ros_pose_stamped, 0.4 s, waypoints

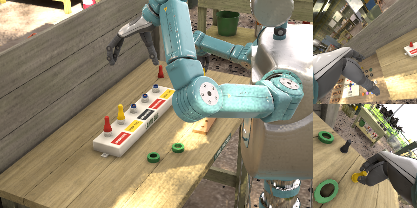R 344 -722 52, 0 0 -100, -31 -95 0, 15, tips 15 30 124, 24 61 126, 7 61 126. L 458 250 530, 0 0 -100, -100 0 0, 96, tips 15 12 123, 21 -106 124, 4 -106 125. Base. Camera 180 1476 1087, 15 -86 -48, -99 -16 -2
right_pose: {position: {x: 0.3436, y: -0.7218, z: 0.0515}, orientation: {x: 0.988, y: -0.156, z: 0.000, w: 0.001}}
right_gripper: {position: 0.0155}
right_thumb: {thumb_x: 0.0155, thumb_y: 0.0304, thumb_z: 0.1244}
right_index: {index_x: 0.0243, index_y: 0.0608, index_z: 0.1259}
right_middle: {middle_x: 0.0067, middle_y: 0.0610, middle_z: 0.1258}
left_pose: {position: {x: 0.4584, y: 0.2503, z: 0.5298}, orientation: {x: 0.707, y: -0.707, z: 0.002, w: 0.001}}
left_gripper: {position: 0.0960}
left_thumb: {thumb_x: 0.0152, thumb_y: 0.0120, thumb_z: 0.1231}
left_index: {index_x: 0.0212, index_y: -0.1057, index_z: 0.1242}
left_middle: {middle_x: 0.0041, middle_y: -0.1062, middle_z: 0.1253}
base: {forward: 0.0000, left: 0.0000, turn_left: 0.000}

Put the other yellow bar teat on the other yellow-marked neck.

right_pose: {position: {x: 0.3437, y: -0.7218, z: 0.0485}, orientation: {x: 0.988, y: -0.156, z: 0.001, w: 0.002}}
right_gripper: {position: 0.0127}
right_thumb: {thumb_x: 0.0156, thumb_y: 0.0306, thumb_z: 0.1243}
right_index: {index_x: 0.0233, index_y: 0.0588, index_z: 0.1249}
right_middle: {middle_x: 0.0067, middle_y: 0.0591, middle_z: 0.1248}
left_pose: {position: {x: 0.4584, y: 0.2504, z: 0.5298}, orientation: {x: 0.707, y: -0.707, z: 0.002, w: 0.001}}
